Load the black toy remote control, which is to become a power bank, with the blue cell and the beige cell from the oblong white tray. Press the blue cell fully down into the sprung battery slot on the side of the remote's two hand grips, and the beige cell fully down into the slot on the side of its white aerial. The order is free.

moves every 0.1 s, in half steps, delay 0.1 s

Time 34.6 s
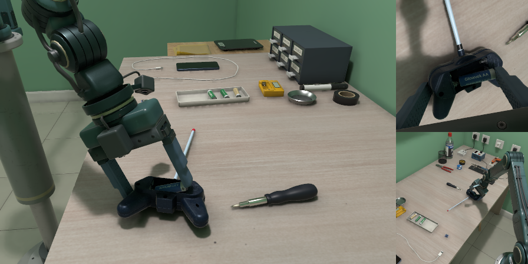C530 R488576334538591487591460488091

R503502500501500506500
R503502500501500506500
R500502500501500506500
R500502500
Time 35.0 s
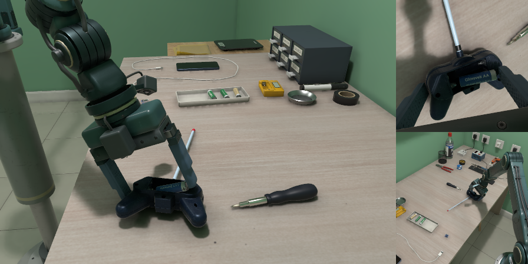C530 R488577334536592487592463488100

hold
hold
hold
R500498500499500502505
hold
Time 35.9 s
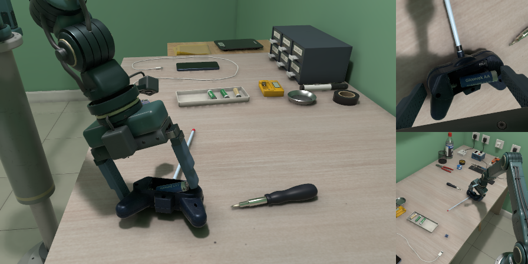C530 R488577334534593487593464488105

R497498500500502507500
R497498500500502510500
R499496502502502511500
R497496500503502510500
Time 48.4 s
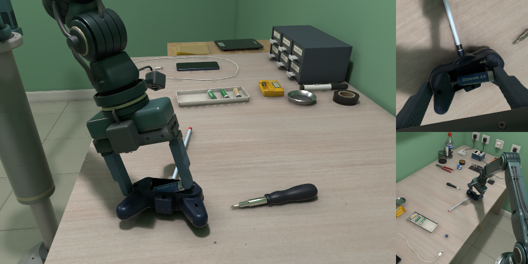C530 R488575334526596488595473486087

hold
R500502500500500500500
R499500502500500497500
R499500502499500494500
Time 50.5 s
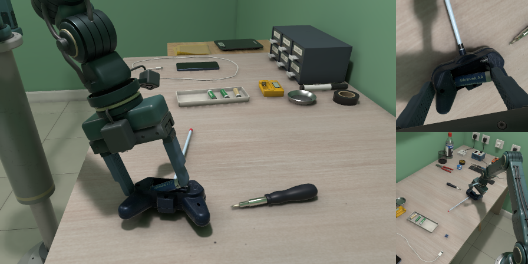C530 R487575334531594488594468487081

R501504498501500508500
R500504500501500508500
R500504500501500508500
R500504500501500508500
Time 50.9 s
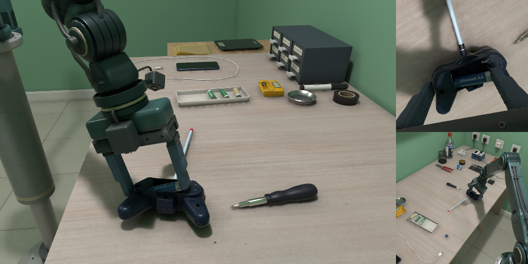C530 R487576334525596489595474486082

R500504500501502508500
R500504500501502508500
R500504500501500508500
R500504500501500508500
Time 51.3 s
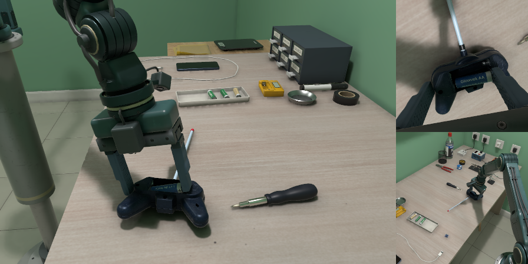C530 R488576334518598490597480485082

hold
R500504500500500503500
hold
hold
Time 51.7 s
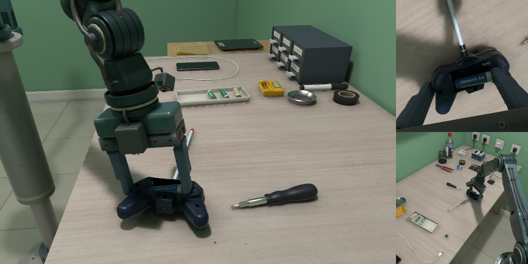C530 R488576334516598490597483485082

R499502502
R499500502500500500510
R500500500500500500506
hold
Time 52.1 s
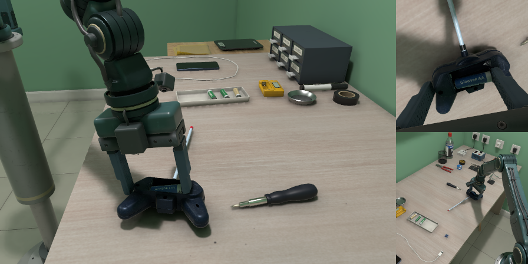C530 R487576334516598490597483485081

hold
R500500500500500500508
R500496500
R500492500
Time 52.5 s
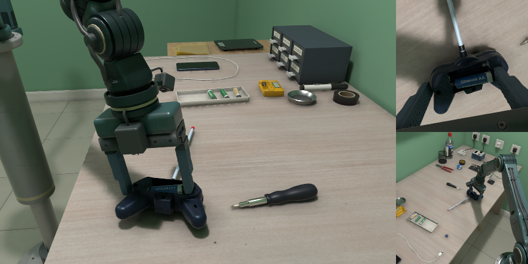C530 R488576334516598490597483485088

R500492500498500496500
R498496499499498492500
R498502499498496489500
R498506499498496486500
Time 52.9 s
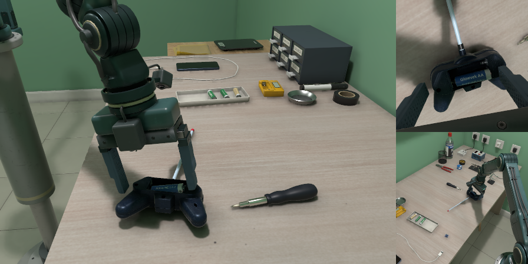C530 R487575334520597490597479486100

R501508498497496483500
R501506498497496483500
R501504498498496486500
R501504498500498490500
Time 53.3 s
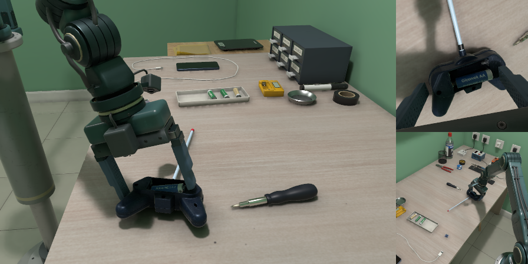C530 R487577334531594488594467489100

hold
hold
hold
R499500502498502499500
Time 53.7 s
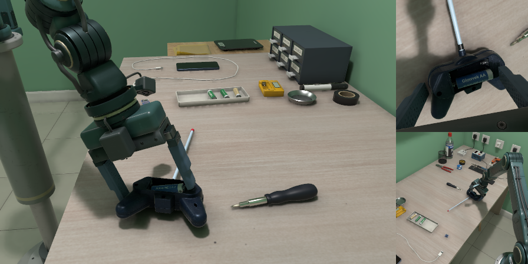C530 R488577334535593489593464490100

R498500503500502497485
hold
hold
hold
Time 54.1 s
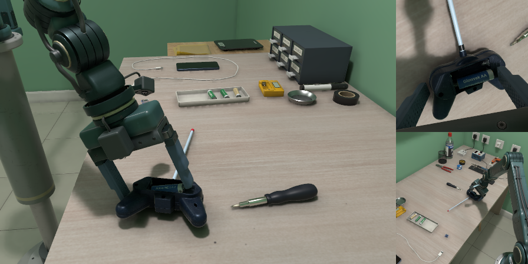C530 R487577334536593488592463489087

hold
R498500499
R498500499500500503493
hold
hold
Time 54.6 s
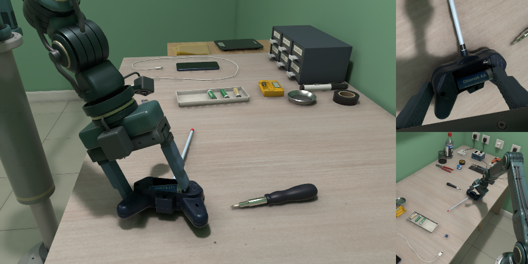C530 R487577334535593488592464489084

hold
hold
R499502502500500500506
hold
hold
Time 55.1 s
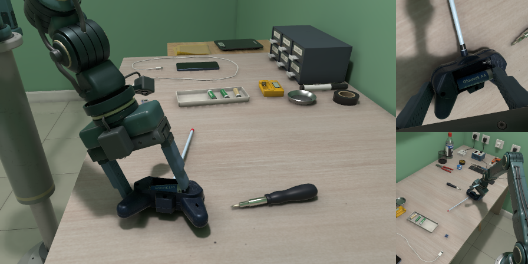C530 R487577334535593488593464489084

R500500500
hold
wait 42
R500502500499502504490
R500504500501502508500
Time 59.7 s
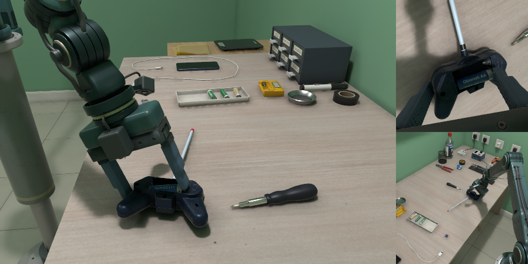C530 R487577334535593488593464489084

R500504500501500508500
R498504499501500508500
R498504499501500508500
R498504499501500508500
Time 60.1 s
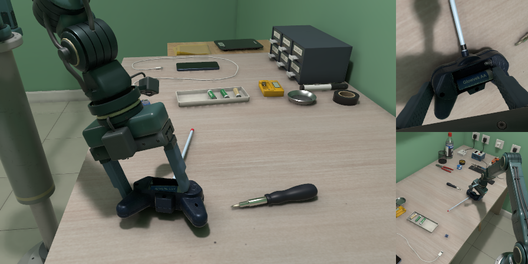C530 R487578334529595489595470488084

R498504499500502507500
R499506502500502507500
R499506502501500506500
hold
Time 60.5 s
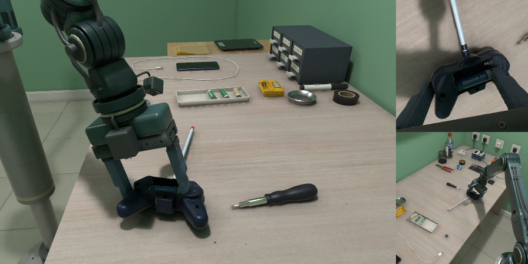C530 R487577334526596489595473487082

hold
hold
R499506502500500497500
R498504503499500494500
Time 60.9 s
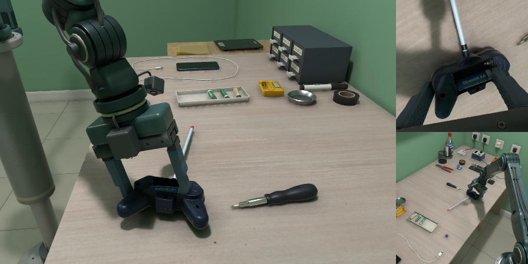C530 R487577334526596489595473487082

R495502504501496496500
R491502506500492500500
R487500508500488500500
R481500513500482500500
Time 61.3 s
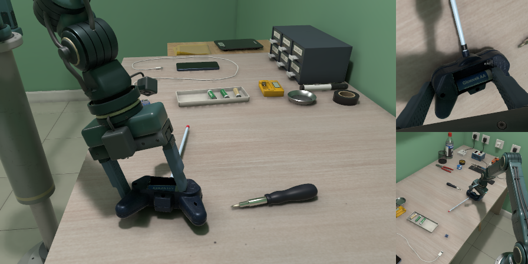C530 R486578335529595489595470491082

R476500517502478501500
R474502519502476501500
R473500520500474500500
R473500520499474502500
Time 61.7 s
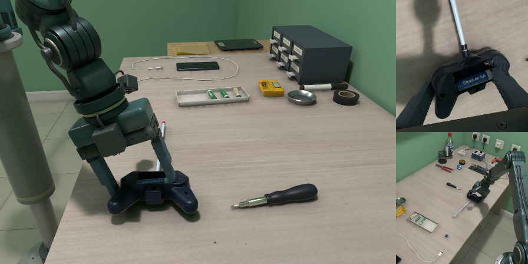C530 R481578338531595495595470507082

R477500518499476502500
R480502515500480500500
R485502511502486501500
R490500507502490501500
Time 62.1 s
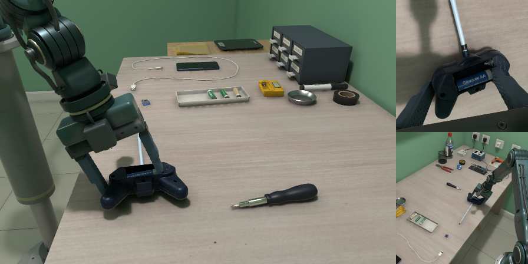C530 R476578342531595499593470523082

hold
hold
R500502500
hold
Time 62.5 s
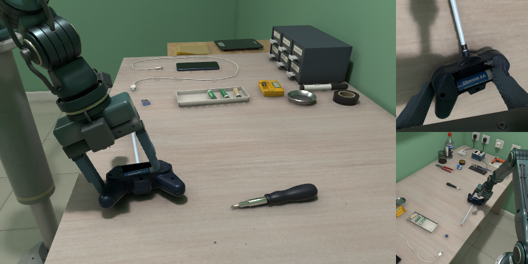C530 R475578343531595501592470526082

hold
hold
R500500500499500502514
hold
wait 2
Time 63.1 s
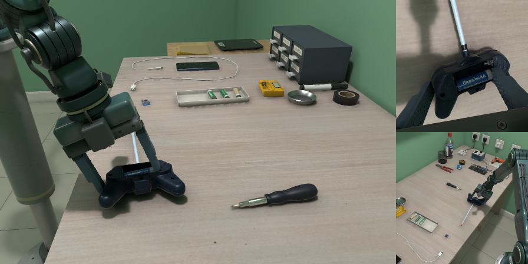C530 R475578343531595500592470526082

hold
hold
hold
R500488500
